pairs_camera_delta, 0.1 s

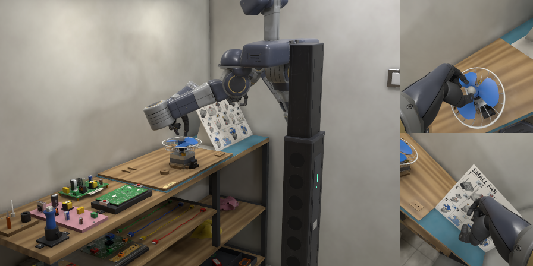R 192 -134 2269, 1 97 24, -93 -8 36, 14, tips 17 27 106, 17 68 108, 6 44 74, -10 41 66, -22 39 60. L -84 -1 2006, 15 92 36, 83 9 -56, 16, tips 15 -25 124, 15 -68 126, 7 -44 74, -10 -40 66, -22 -39 60. Base. Camera 1476, -2 -97 -24

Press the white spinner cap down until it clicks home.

R: position x=+0 y=+0 z=+0 grip=+1 thumb thumb_x=+0 thumb_y=+0 thumb_z=+0 index index_x=+0 index_y=+0 index_z=+0 middle middle_x=+0 middle_y=+0 middle_z=+0 ring ring_x=+0 ring_y=+0 ring_z=+0 little little_x=+0 little_y=+0 little_z=+0 | L: position x=+0 y=+0 z=+0 grip=-6 thumb thumb_x=+0 thumb_y=-4 thumb_z=+0 index index_x=+0 index_y=+5 index_z=+0 middle middle_x=+0 middle_y=+0 middle_z=+0 ring ring_x=+0 ring_y=+0 ring_z=+0 little little_x=+0 little_y=+0 little_z=+0 | base forward=+0 left=+0 turn_left=+0.0
